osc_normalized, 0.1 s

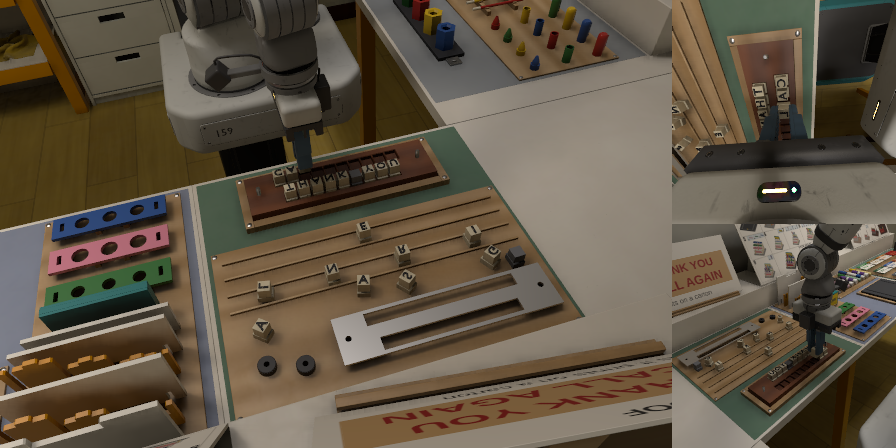R 364 61 859, 0 0 -100, -100 0 0, 14. Camera 922 -12 1349, -64 13 -75, 27 96 -6

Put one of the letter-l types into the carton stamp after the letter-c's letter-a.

[0.005, -0.001, -0.024, 0.000, 0.000, 0.000, 1.00]
